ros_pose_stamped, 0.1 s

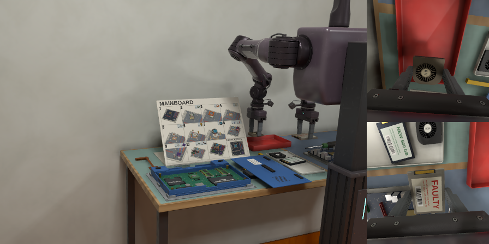R 333 -138 102, 0 0 -100, 100 0 0, 69. L 526 14 75, 0 0 -100, -100 -2 0, 61. Base. Camera -1035 1050 570, 90 -37 -24, -37 -93 2
right_pose: {position: {x: 0.3329, y: -0.1383, z: 0.1022}, orientation: {x: -0.709, y: -0.706, z: 0.000, w: 0.001}}
right_gripper: {position: 0.0690}
left_pose: {position: {x: 0.5263, y: 0.0145, z: 0.0746}, orientation: {x: -0.715, y: 0.700, z: -0.002, w: 0.001}}
left_gripper: {position: 0.0606}
base: {forward: 0.0000, left: 0.0000, turn_left: 0.000}

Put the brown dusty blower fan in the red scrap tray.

right_pose: {position: {x: 0.3337, y: -0.1383, z: 0.1032}, orientation: {x: -0.709, y: -0.706, z: 0.000, w: 0.001}}
right_gripper: {position: 0.0591}
left_pose: {position: {x: 0.5272, y: 0.0127, z: 0.0667}, orientation: {x: -0.711, y: 0.703, z: -0.001, w: 0.001}}
left_gripper: {position: 0.0506}
base: {forward: 0.0001, left: -0.0001, turn_left: 0.000}
